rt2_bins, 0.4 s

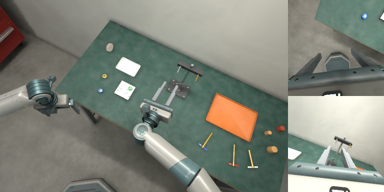R 632 -561 253, 80 -58 -17, -53 -81 26, 44. L 602 -54 104, 0 0 -100, 0 -100 0, 128. Camera 301 -355 1002, 37 -10 -92, -11 -99 7

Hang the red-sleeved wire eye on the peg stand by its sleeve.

1 128 128 128 128 128 128 166 128 128 128 128 128 128 0
